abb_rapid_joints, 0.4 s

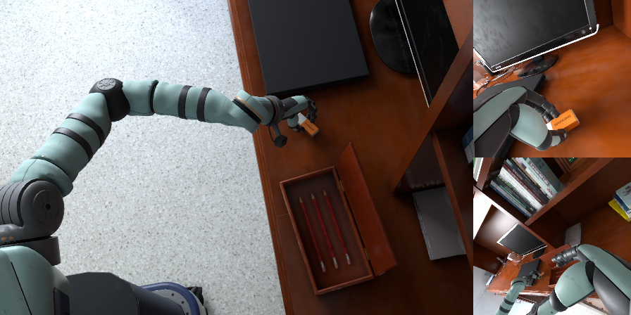R joints 52 35 15 130 -129 107 -109, 428 -115 377, -18 98 -9, 92 13 -37, 81, tips 13 -10 103, 18 89 104, 3 90 105. L joints 38 63 -26 89 54 -67 93, 622 413 25, 24 -22 -95, -79 -62 -6, 18, tips 13 -25 104, 18 -55 105, 4 -57 105. Torso joints 183. Camera 511 -66 1229, -5 34 -94, 98 -16 -11
T_ROB_R: MoveAbsJ [51.6,34.7,15.1,130.0,-129.1,107.2,-108.8], vmax, fine, tool0;
T_ROB_R: g_MoveTo 80.6;
T_ROB_R: Set_thumb [12.6,-10.3,103.3];
T_ROB_R: Set_index [17.8,89.0,104.3];
T_ROB_R: Set_middle [3.4,89.6,105.3];
T_ROB_L: MoveAbsJ [37.8,62.6,-25.9,89.2,53.9,-67.2,93.2], vmax, fine, tool0;
T_ROB_L: g_MoveTo 18.5;
T_ROB_L: Set_thumb [12.7,-24.6,103.7];
T_ROB_L: Set_index [18.0,-54.8,104.9];
T_ROB_L: Set_middle [3.7,-56.6,105.0];
Set_torso [182.9];

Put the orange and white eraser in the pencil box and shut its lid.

T_ROB_L: MoveAbsJ [41.3,62.9,-25.0,99.4,58.0,-83.3,106.1], vmax, fine, tool0;
T_ROB_L: g_MoveTo 3.5;
T_ROB_L: Set_thumb [13.7,-29.9,102.6];
T_ROB_L: Set_index [17.6,-49.1,103.8];
T_ROB_L: Set_middle [3.7,-55.7,104.9];
